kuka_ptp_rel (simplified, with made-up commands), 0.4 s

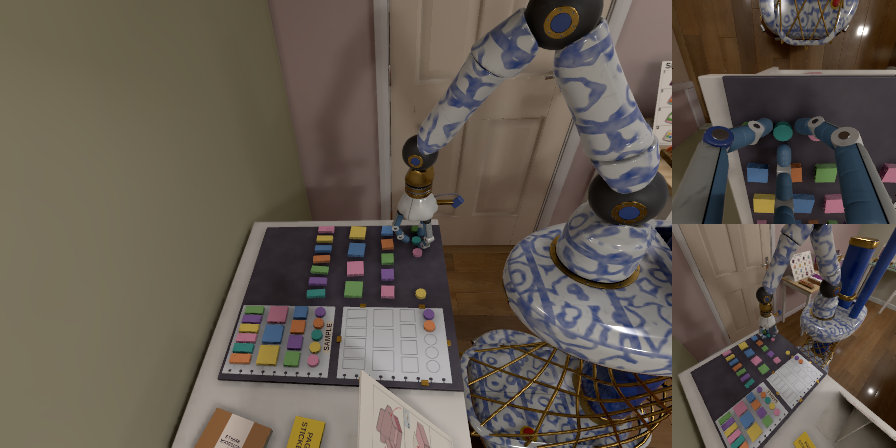R joints 18 25 -1 125 0 30 -79, 408 -121 24, 0 0 -100, 50 87 0, 31, tips 0 -23 147, 20 11 147, -21 12 147. Torso joints 519. Base. Camera 473 565 715, 14 -72 -68, -99 -9 -11

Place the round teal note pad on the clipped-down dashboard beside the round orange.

PTP_REL {A1 0.03, A2 0.54, A3 0.02, A4 -0.12, A5 0.01, A6 -0.39, A7 -0.02}
GRIP(18.5)
SET_thumb({thumb_x 0.0, thumb_y 2.9, thumb_z 0.0})
SET_index({index_x -2.0, index_y -1.2, index_z -0.2})
SET_middle({middle_x 3.9, middle_y -1.2, middle_z 0.1})
